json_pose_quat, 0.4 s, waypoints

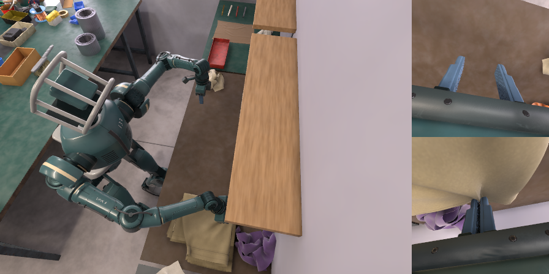R 696 -6 837, 56 15 -81, -26 97 0, 2. L 311 457 1002, 1 0 -100, -26 97 0, 50. Base. Camera 681 -281 1929, -23 48 -85, 90 43 0
{"right": {"position": [0.696, -0.006, 0.837], "rotation": [0.303, -0.123, 0.944, 0.038], "gripper": 0.002}, "left": {"position": [0.311, 0.457, 1.002], "rotation": [0.003, -0.129, 0.992, 0.002], "gripper": 0.050}, "base": [0.000, 0.000, 0.000]}

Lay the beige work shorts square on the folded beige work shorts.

{"right": {"position": [0.696, 0.004, 0.851], "rotation": [0.299, -0.123, 0.946, 0.039], "gripper": 0.004}}
